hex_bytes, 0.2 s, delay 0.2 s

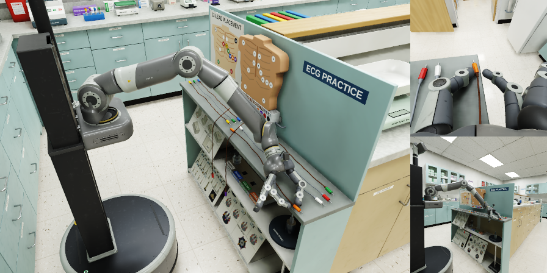R 287 793 754, 25 50 -83, -97 6 -25, 17, tips 0 -21 176, 30 125 157, 0 19 178, -30 122 159. Base. Camera 1580, -1 56 83, 100 2 0

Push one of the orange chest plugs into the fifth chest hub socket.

7ED82D80F8D7802979E45800800800800800800800800800800800800800800800
